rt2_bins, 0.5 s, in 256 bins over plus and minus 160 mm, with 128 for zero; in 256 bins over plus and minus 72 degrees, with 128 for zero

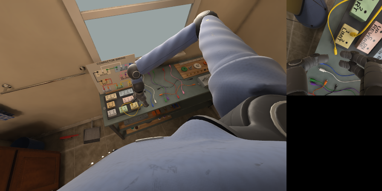R 523 -150 938, 3 -8 -100, 92 40 0, 28, tips 0 -26 159, 15 24 160, -15 24 160. Base. Head -19 58. Camera 123 -28 1734, 49 -17 -85, -33 -94 0

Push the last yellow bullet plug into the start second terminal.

0 137 117 123 135 131 93 209 128 128 128 128 128 128 128 128 128 128 128 128 128 128
